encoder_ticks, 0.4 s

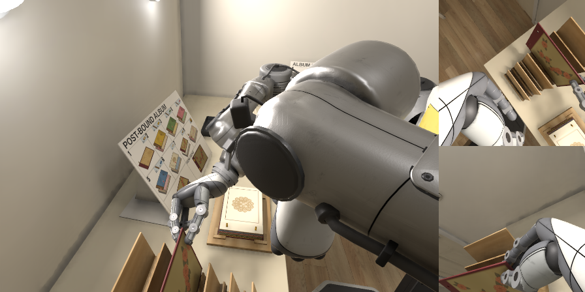R joints 86 31 -78 90 -129 32 -43, 639 205 984, -5 92 -38, 95 -8 -31, 1, tips 17 41 135, 26 57 136, 7 58 136, -11 43 71. L joints 103 92 -87 110 -58 85 -50, 477 252 1125, 2 -76 -64, 2 -64 76, 10, tips 15 -31 134, 17 -69 135, 7 -47 80, -11 -43 71. Torso joints 651. Base. Camera 533 547 1411, 11 -85 -52, -99 -15 4
3025,2405,1160,3067,581,2408,1564,1,17,41,135,26,57,136,7,58,136,-11,43,71,3223,3096,1057,3303,1391,3010,1478,10,15,-31,134,17,-69,135,7,-47,80,-11,-43,71,651,0,0,2048

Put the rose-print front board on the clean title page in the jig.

3041,2411,1157,3060,611,2403,1549,0,19,61,128,24,47,132,6,50,131,-11,44,66,3223,3096,1057,3303,1391,3010,1478,11,15,-31,134,17,-70,135,7,-47,81,-11,-43,71,651,0,0,2048
